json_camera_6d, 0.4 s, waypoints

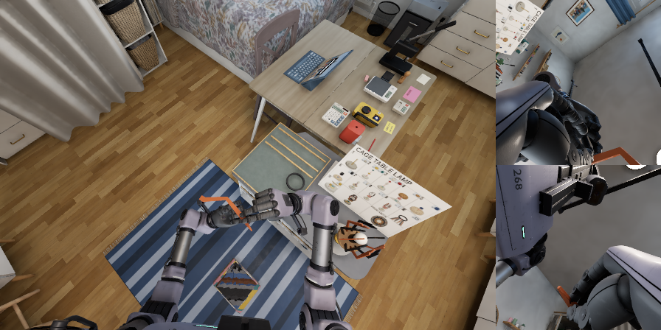R -4 139 483, -97 26 -5, -7 -42 -91, 0, tips 15 39 124, 21 54 125, 5 53 125, -12 43 55, -28 40 51. L -50 135 582, 15 -27 -95, -93 29 -22, 9, tips 15 -29 124, 22 -63 126, 5 -43 74, -11 -40 66, -27 -38 59. Base. Head 5 69. Camera 1006, 0 -36 -93
{"right": {"position": [-0.004, 0.139, 0.483], "rotation": [0.253, 0.872, -0.419, -0.067, -0.417, -0.907], "gripper": 0.000, "thumb": [0.015, 0.039, 0.124], "index": [0.021, 0.054, 0.125], "middle": [0.005, 0.053, 0.125], "ring": [-0.012, 0.043, 0.055], "little": [-0.028, 0.040, 0.051]}, "left": {"position": [-0.050, 0.135, 0.582], "rotation": [-0.339, -0.918, 0.204, -0.929, 0.294, -0.224], "gripper": 0.009, "thumb": [0.015, -0.029, 0.124], "index": [0.022, -0.063, 0.126], "middle": [0.005, -0.043, 0.074], "ring": [-0.011, -0.040, 0.066], "little": [-0.027, -0.038, 0.059]}, "base": [0.000, 0.000, 0.000], "head": [0.089, 1.199]}

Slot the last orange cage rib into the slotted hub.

{"right": {"position": [0.065, 0.136, 0.511], "rotation": [0.180, 0.875, -0.450, -0.140, -0.430, -0.892], "gripper": 0.000, "thumb": [0.019, 0.065, 0.112], "index": [0.020, 0.039, 0.118], "middle": [0.005, 0.040, 0.117], "ring": [-0.012, 0.043, 0.056], "little": [-0.027, 0.040, 0.051]}, "left": {"position": [-0.051, 0.136, 0.582], "rotation": [-0.339, -0.918, 0.204, -0.929, 0.293, -0.224], "gripper": 0.009, "thumb": [0.015, -0.029, 0.124], "index": [0.022, -0.063, 0.126], "middle": [0.005, -0.044, 0.074], "ring": [-0.011, -0.040, 0.065], "little": [-0.027, -0.038, 0.059]}, "base": [-0.001, 0.000, 0.002], "head": [0.089, 1.199]}
